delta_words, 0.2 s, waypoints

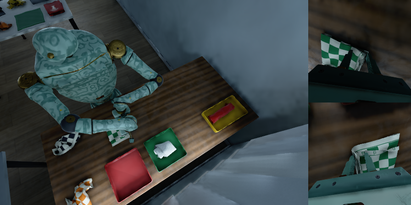R -189 977 218, -21 98 -4, -85 -20 -49, 29. L -240 976 321, -14 98 -16, 84 21 50, 42. Base. Camera 1005, 0 91 42, 100 0 0

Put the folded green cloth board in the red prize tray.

R right 1 away 6 tipaway 1 tipright 4 open 9 L right 2 down 1 away 2 tipaway 3 tipright 3 open 7 B500500500
